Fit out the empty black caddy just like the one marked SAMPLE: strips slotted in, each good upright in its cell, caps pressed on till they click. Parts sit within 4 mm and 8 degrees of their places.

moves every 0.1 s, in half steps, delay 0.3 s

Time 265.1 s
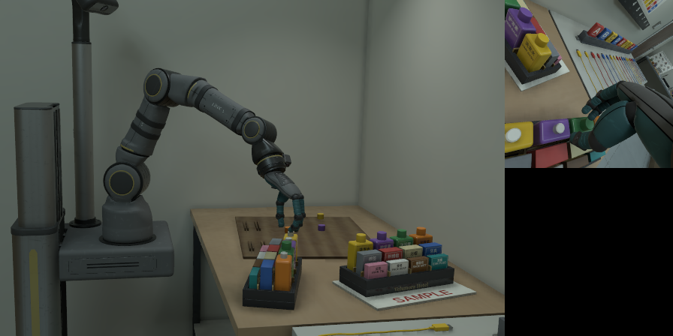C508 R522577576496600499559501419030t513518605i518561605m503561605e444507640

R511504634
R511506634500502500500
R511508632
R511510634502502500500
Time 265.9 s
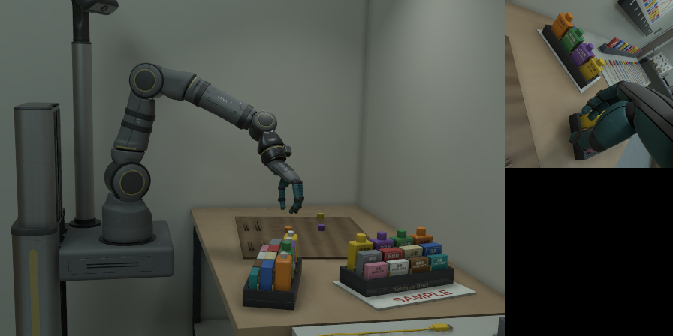C508 R526579622498600499558501418030t513518605i518561605m503561605e436504647

R513526632502502500500
R511530630
R510538626
R509544622
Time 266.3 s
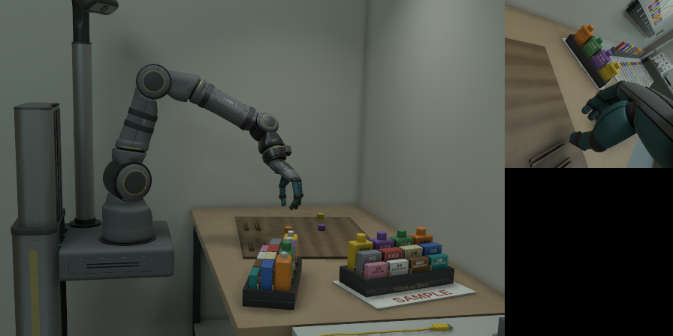C508 R527582644499600499557500418030t513518605i518561605m503561605e439506653

R510554610500500498500
R509562592
R505566566
R504562540502500500500
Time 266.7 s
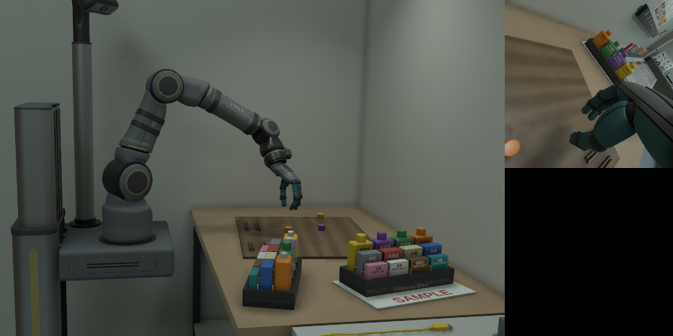C508 R529589666499600500556500417030t513518605i518561605m503561605e446510663

R503542520
hold
hold
hold
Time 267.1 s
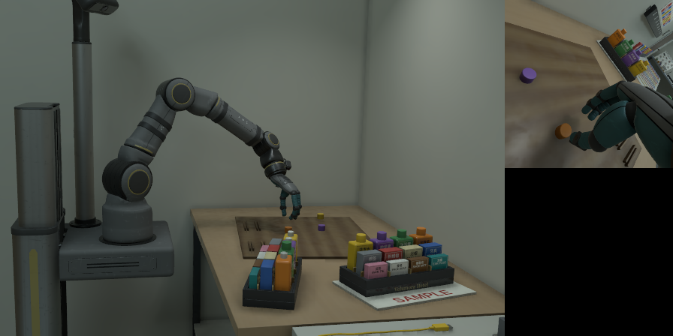C508 R530598677500600499556500417030t513518605i518561605m503561605e450515669

hold
hold
R499498496
R499498494
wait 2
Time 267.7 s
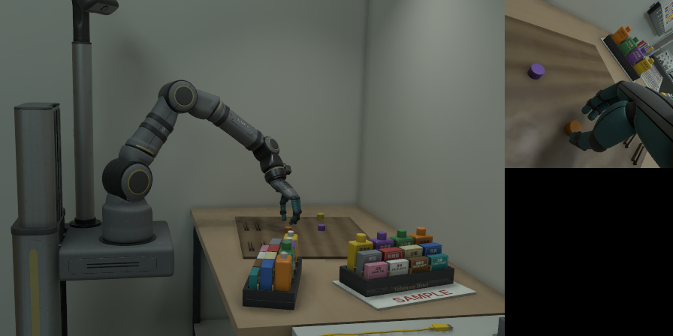C508 R530601678500600500556500417030t513518605i518561605m503561605e451516670

hold
hold
R502510500
R502520500500502498500
R502526500
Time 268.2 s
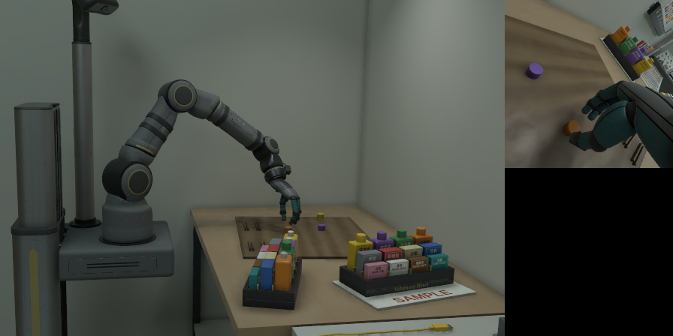C508 R530601678500600500556500417030t513518605i518561605m503561605e451515669

R502526500
R502524500
R502522500
R500514498
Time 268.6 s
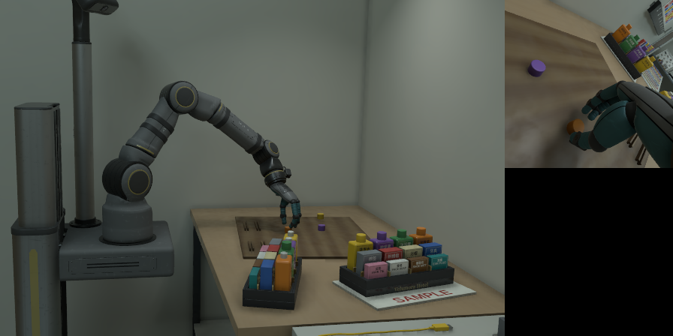C508 R530604678501600500555499417030t513518605i518561605m503561605e452517671

R500506498
hold
hold
Rt500506500i500495500m500495500
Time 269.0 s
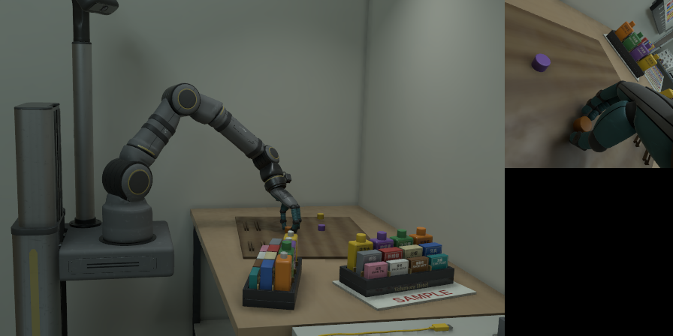C508 R530607678501600500555499417030t513518605i518561605m503561605e453518672

hold
Rt500506500i500495500m500495500
Rt500505500i500495500m500495500
Rt500504500i500495500m500495500
Rt500505500i500495500m500495500
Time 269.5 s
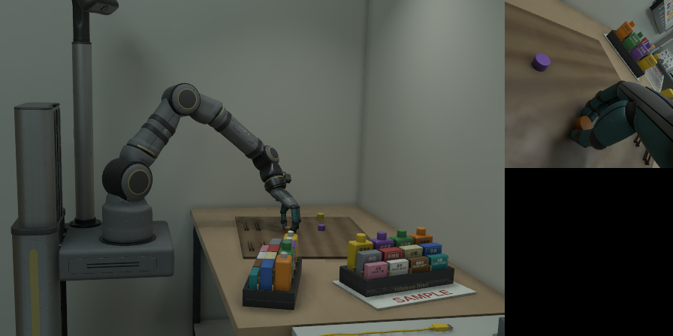C508 R530607678501600500555500417021t513522605i518557605m503556605e453518672

Rt500502499i500499499m500499499
Rt500504498i500499499m500500499
R500492498
R500476498t500504499
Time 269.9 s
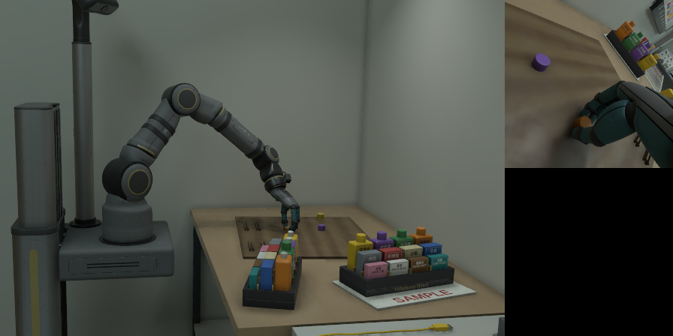C508 R530607678501600500555500417016t513525605i518553606m503553606e453518672

R501454492t500503500
R501436482
R500424460
R497418436
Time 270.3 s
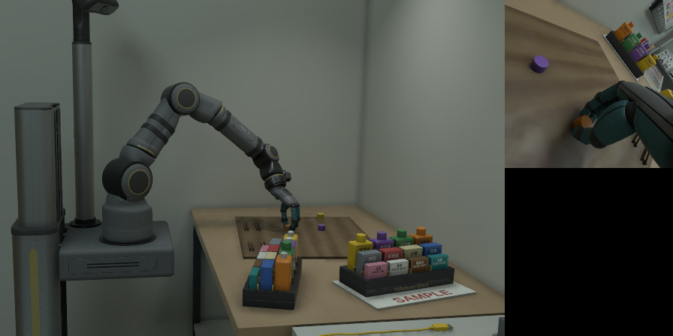C508 R530604678501600500555500417016t513525604i518553605m503554605e452517670

R495418410
R495426392500498502500
R494438378
R496448371
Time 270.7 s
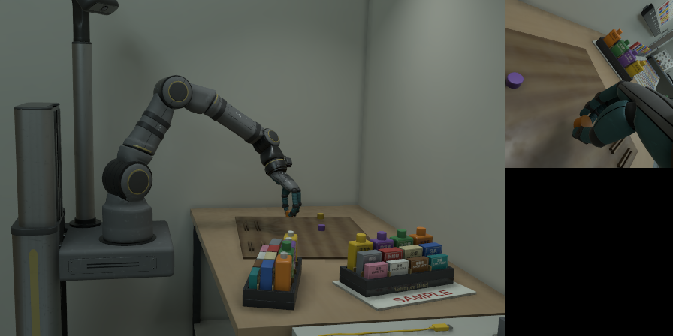C508 R530593671501600500556500417016t513525605i518553605m503554605e448512666

R495456367
R493462366498498500500
R491470364
R491474364
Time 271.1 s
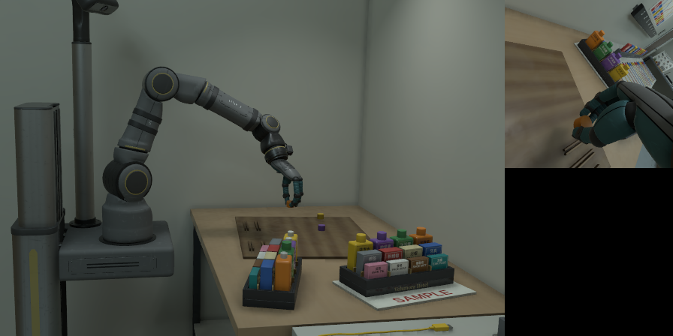C508 R529582650500600500556500417016t513525605i518553605m503554605e441507655

R490478362
R490482362500498498500
R490484362
R488488362
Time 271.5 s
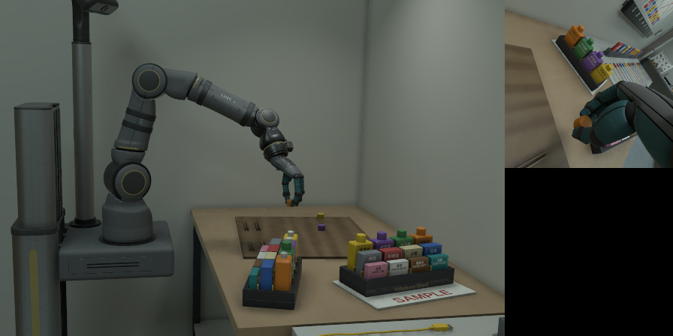C508 R527576624500600500557500418016t513525605i518553605m503554605e436504647

R488490362
R486494363
R486496361500498500500
R486498361
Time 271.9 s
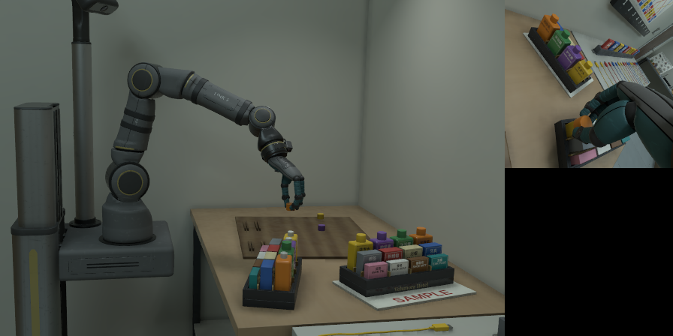C508 R525574604501600500558500419016t513525605i518553605m503554605e435504644

R486502361
R484508363498498500500
R485512367
R484516377
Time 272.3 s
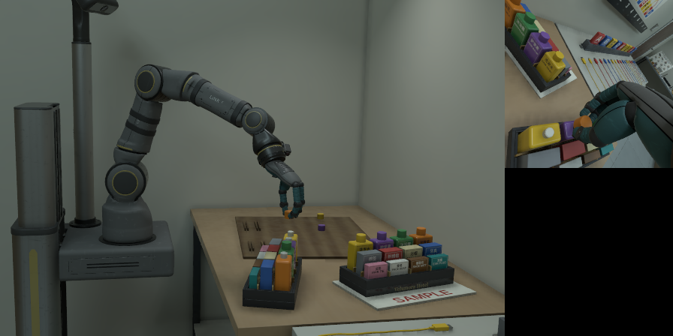C508 R523573577501600501558500419016t513525605i518553605m503554605e443507640

R487524395
R488530417
R492530445
R496520470
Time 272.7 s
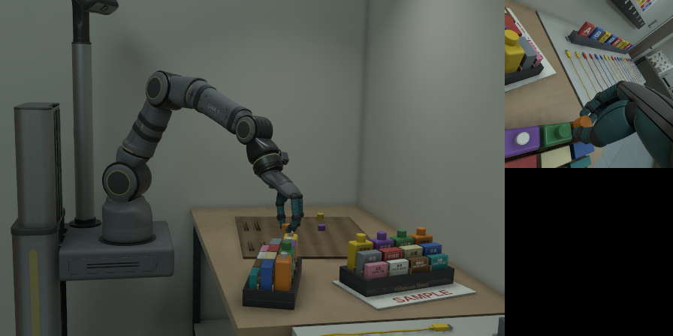C508 R520576555500600500559500419016t513525605i518553605m503554605e450511631

R501508490
hold
hold
hold
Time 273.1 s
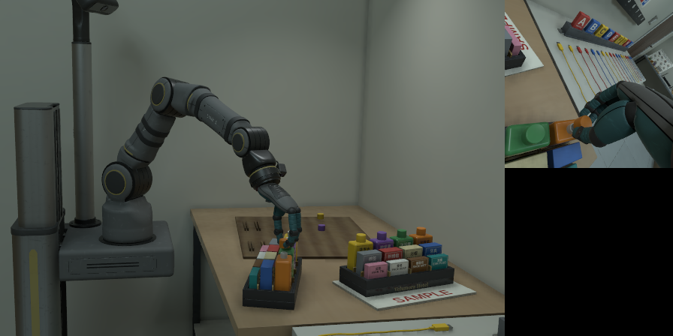C508 R519580548500600500559500419016t513525605i518553605m503554605e453514626

hold
hold
R501498504500498500500
hold
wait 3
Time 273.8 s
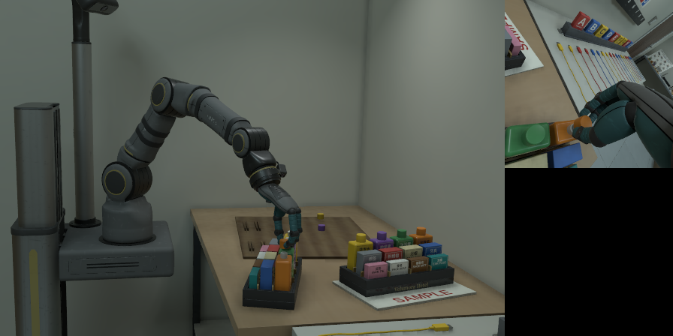C508 R519580548501600500559499420016t513525605i518553605m503554605e452514626

R500506502
R499510504
R498514502
R500512500
R500512498
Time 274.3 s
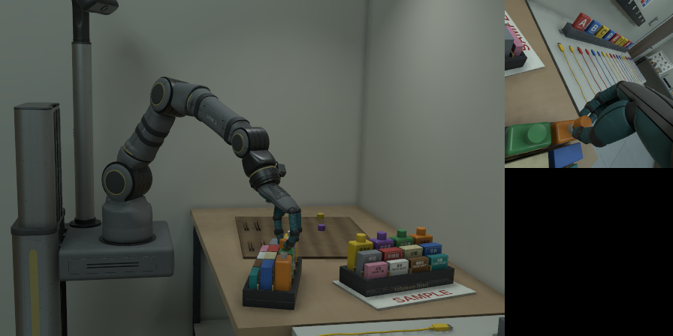C508 R519580548501600500560499420016t513525605i518553605m503554605e452514626

R501510496
R500508498
R500506498
hold
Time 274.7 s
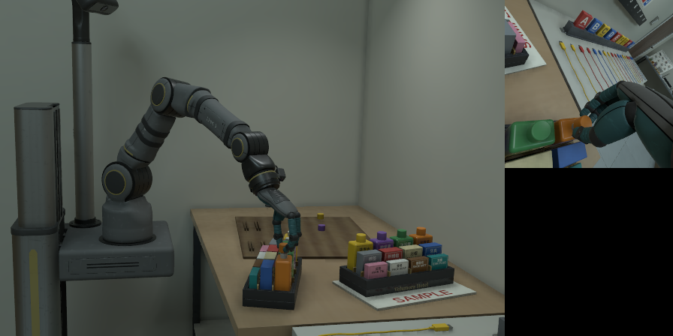C508 R519583548501600500560499420016t513525605i518553605m503554605e453514626

hold
hold
hold
hold
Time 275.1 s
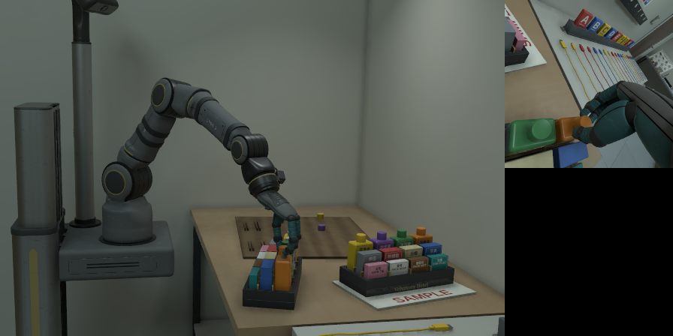C508 R519584548501600500560499420016t513525605i518553605m503554605e453514626

R502504502
R502506502
R500508502
R500504500
hold
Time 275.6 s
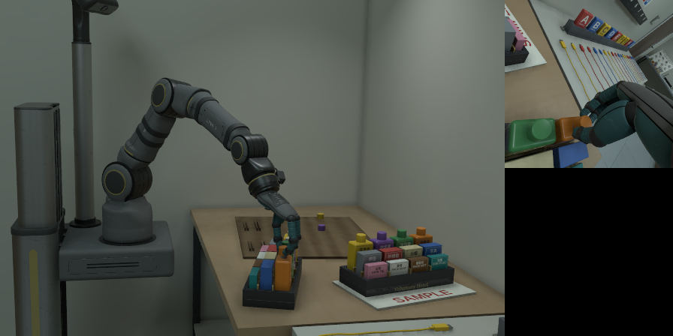C508 R519584548501600500560499420016t513525605i518553605m503554605e453514626

hold
hold
Rt500502500i500499500
Rt500501500i500499500m500499500
Rt500499500i500501500m500501500
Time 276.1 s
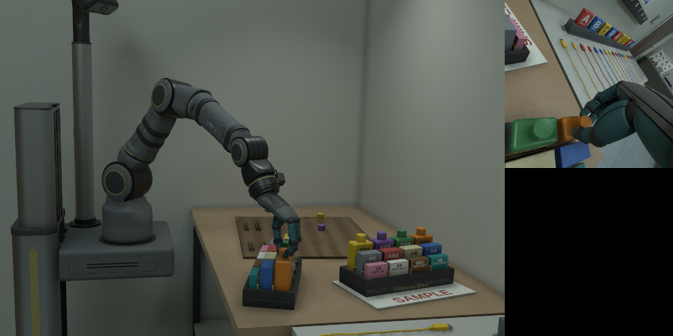C508 R519585548501600500560499420016t513525605i518553605m503554605e453514626

Rt500498500i500502500m500502500
Rt500497500i500503500m500503500
Rt500497500i500503500m500503500
Rt500494500i500505500m500505500
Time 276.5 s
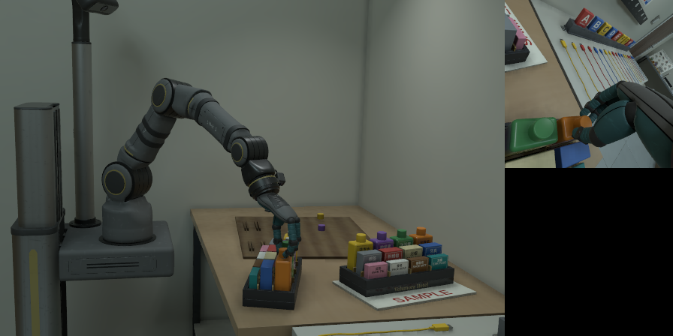C508 R519585548501600500560499420018t513524605i518555605m503555605e453514626

hold
hold
hold
hold
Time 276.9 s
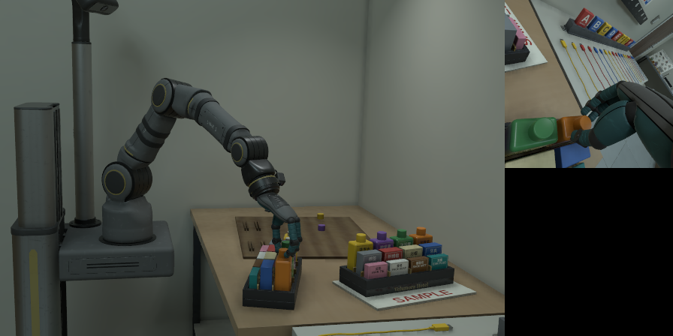C508 R519585548501600500560499420028t513519605i518559605m503560605e453514626

hold
R500490500
R500474500
R504460512500498500500
R509454533500496500500
R515458564500490500500
R522466594500486500500
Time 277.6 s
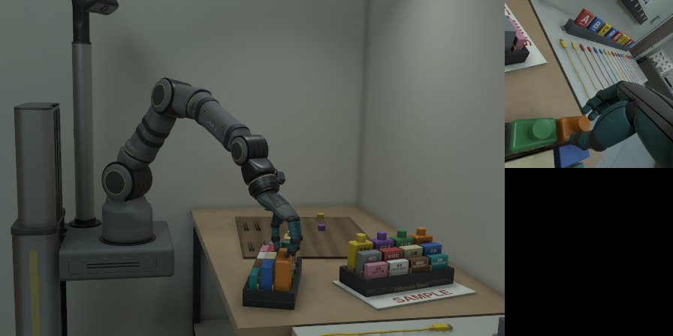C508 R519582548501600500560499420030t513517605i518560605m503561605e452514626

R527474615500480500500
R530482627500478500500
R531486633500478500500
R532490635502478502500
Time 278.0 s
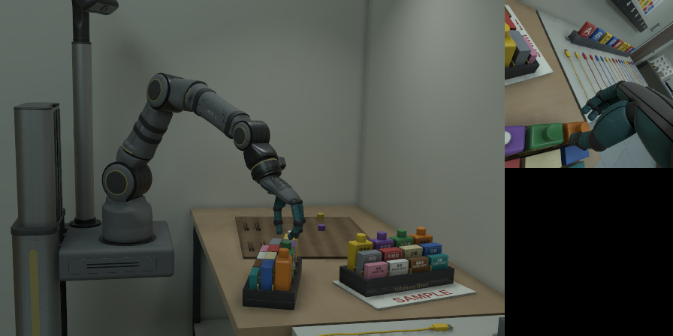C508 R521576557501600499563499423031t513517605i518560605m503561605e449511631

R532492635502478502500
R532496635502478502500
R532498635500478500500
R532500635500478500500
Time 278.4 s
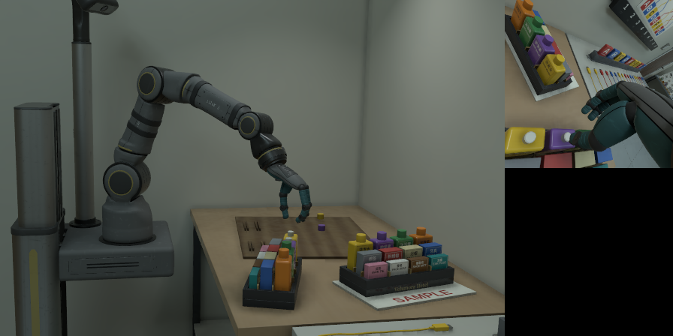C508 R526574579501600499573499431031t513517605i518560605m503561605e442506638

R532500635500478500500
R531502633502478500500
R532504635502476500500
R531506633500476500500
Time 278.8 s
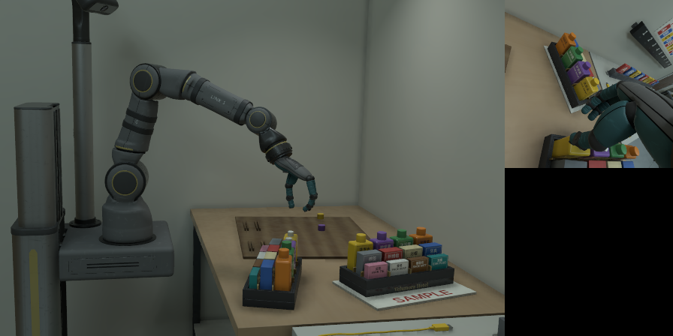C508 R532573605501600499582499443031t513517605i518560605m503561605e437505643

R532506635500476502500
R530508635500478502500
R529508633502478500500
R531510633502478500500
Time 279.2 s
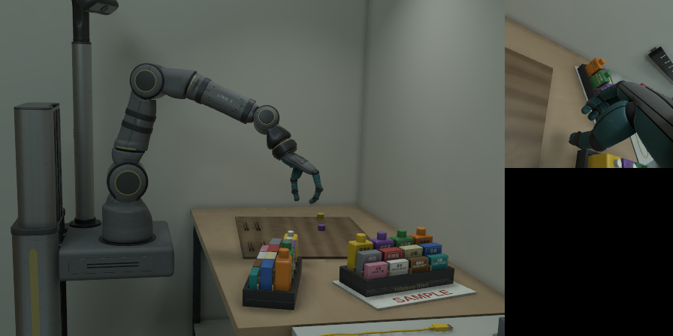C508 R536573625501600500588499453031t513517605i518560605m503561605e437505645

R531512633502478500500
R531516633500478500500
R531518633500478500500
R531518633500478500500
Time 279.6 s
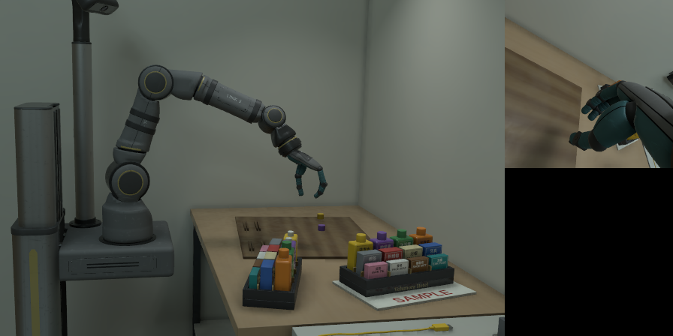C508 R541575648500600500594500465031t513517605i518560605m503561605e440506649

R531520631500478500500
R529524631502478500500
R529528629502478500500
R531532631502478500500
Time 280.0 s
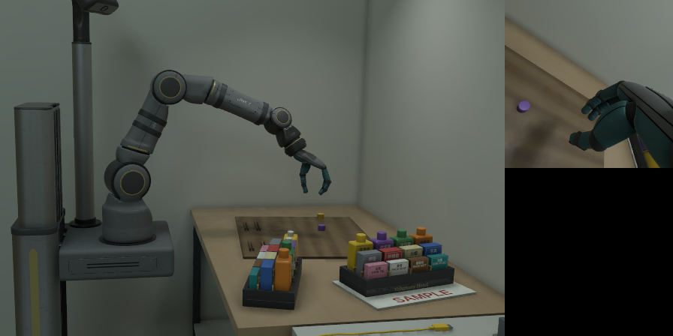C508 R547578674500600500598500479031t513517605i518560605m503561605e449511657

R530538627500478500500
R530546625500478498500
R527554615502480498500
R523560604502482498500
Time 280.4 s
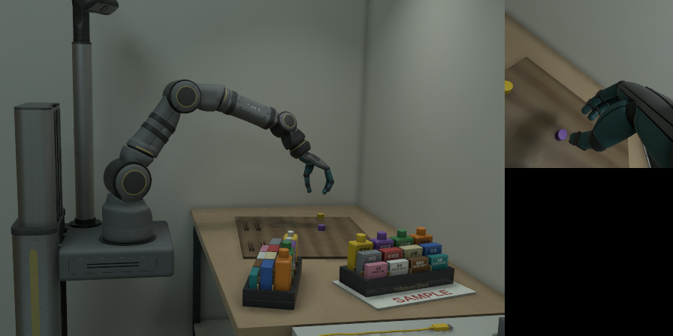C508 R551582694500600500600500490031t513517605i518560605m503561605e455516663

R520564580502486500500
R512566555500490500500
R508554527
R503534510
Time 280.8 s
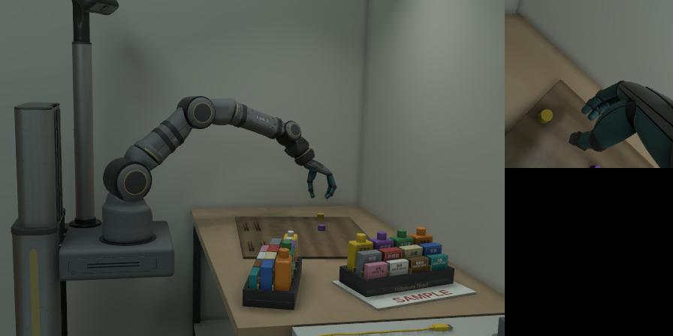C508 R556592717500600500600500503031t513517605i518560605m503561605e465530674

hold
hold
R500498498
hold
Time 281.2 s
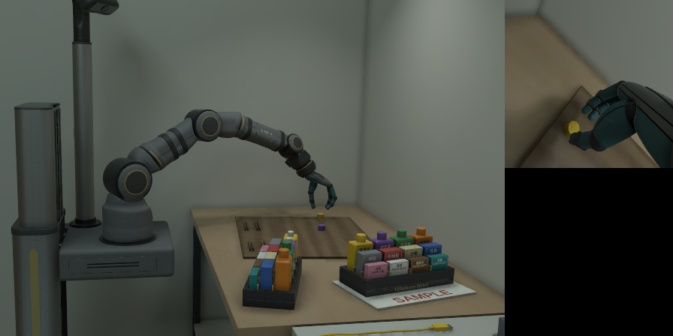C508 R558601722500600500600500507031t513517605i518560605m503561605e467535677

hold
hold
R499498496
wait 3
R500498498
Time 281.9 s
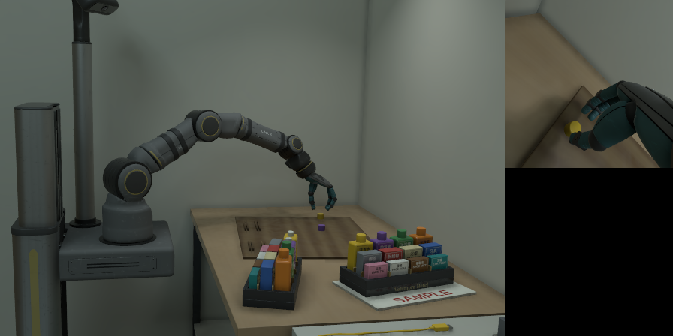C508 R558601722500600500600500507031t513517605i518560605m503561605e467535677

hold
R500500498
R500508498
R500518498502498500500
R500524498
R502524500
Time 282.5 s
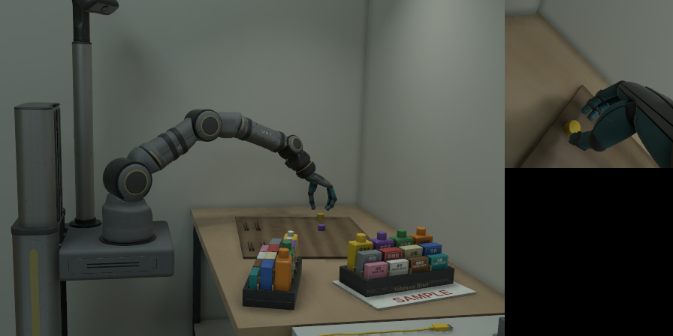C508 R558601722500600500600500507031t513517605i518560605m503561605e467535677

R500524498
R500522500
R500516498
hold
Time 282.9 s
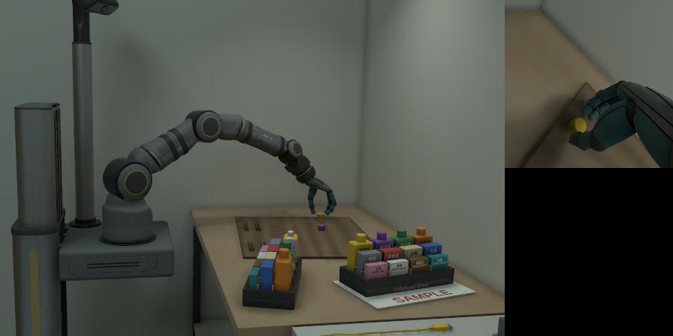C508 R558605722500600501600500507031t513517605i518560605m503561605e468536677

hold
hold
Rt500506500i500497500m500497500
Rt500508500i500495500m500495500
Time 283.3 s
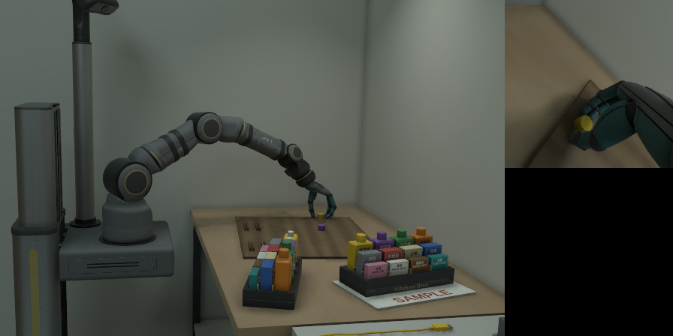C508 R558608722500600501600500507031t513517605i518560605m503561605e468537677

Rt500508499i500495500m500495500
Rt500507499i500495500m500495500
Rt500506500i500495500m500495500
Rt500499500m500495500
Rt500502499i500498499m500499499
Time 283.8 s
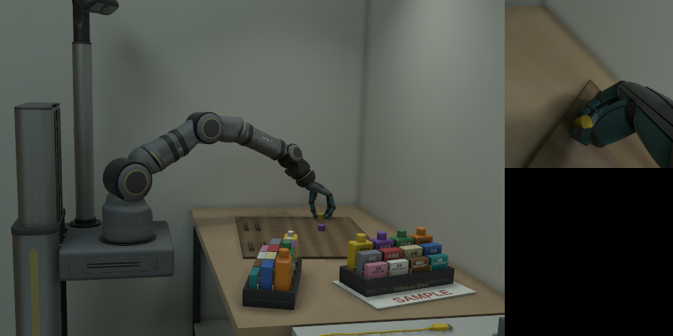C508 R558608722500600501600500507017t513525605i518555606m503555605e468537677

hold
R500496498
R500482498
R499464494
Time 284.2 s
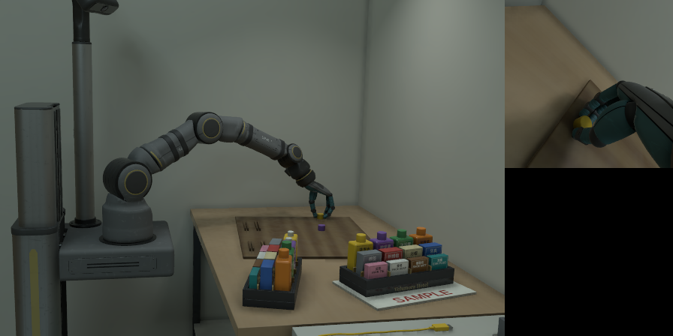C508 R558607722500600501600500507016t513525605i518553605m503554605e468537677

R495446480
R491434463
R485426436
R479428410
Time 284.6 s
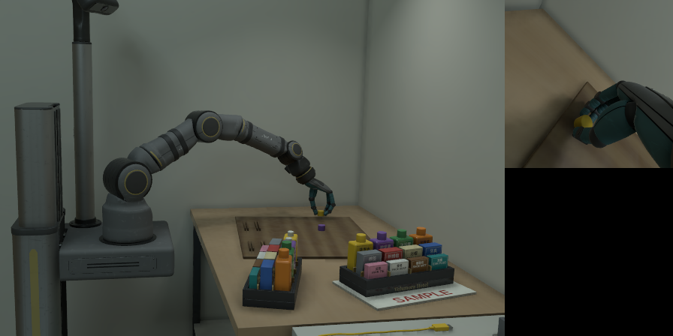C508 R557603721500600501600500507016t513525604i518554605m503554605e467534676

R474436387
R470446375
R467454369500498500500
R467462367
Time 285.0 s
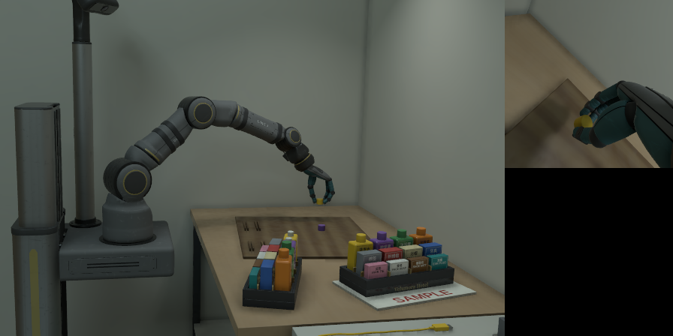C508 R555592711500600501600499507016t513525604i518554605m503554605e463526671

R466468365
R468472365
R466476365498498502500
R466480363
